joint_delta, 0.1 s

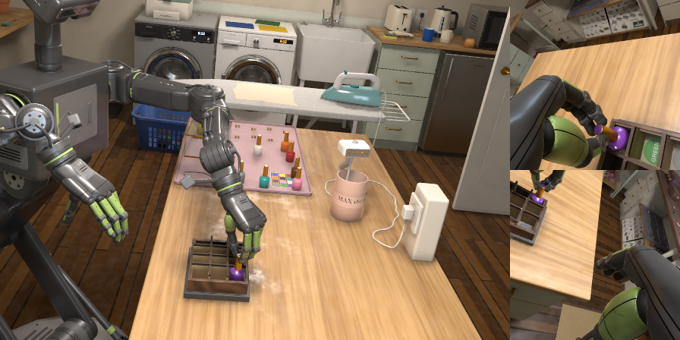R joints 142 86 -121 131 84 -74 39, 387 -313 1057, 0 0 -100, 99 15 0, 96, tips 15 -12 123, 21 106 124, 4 106 125, -13 107 122, -28 104 102. L joints 91 2 -97 66 64 -57 51, 610 -95 944, 4 -1 -100, -92 38 -4, 5, tips 15 -37 124, 23 -60 125, 6 -55 124, -10 -43 56, -22 -41 51. Torso joints 397. Base. Camera 969 -1081 1626, -30 86 -41, 92 38 11

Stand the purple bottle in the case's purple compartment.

R500500500499501499500500t500500500 L496500484502496514512495t502488496i498511496m500503498r500500500l500500500 B500500500
